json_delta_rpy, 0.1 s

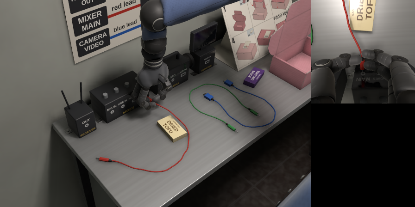R 781 3 48, 5 1 -100, -7 100 0, 1, tips 0 -15 158, 15 6 161, -15 12 161. Base. Camera -38 434 903, 64 -35 -68, -48 -88 0

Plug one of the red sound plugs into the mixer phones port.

{"arm": {"position": {"x": 2.2, "y": 0.5, "z": -1.7}, "grip": 0.00}}
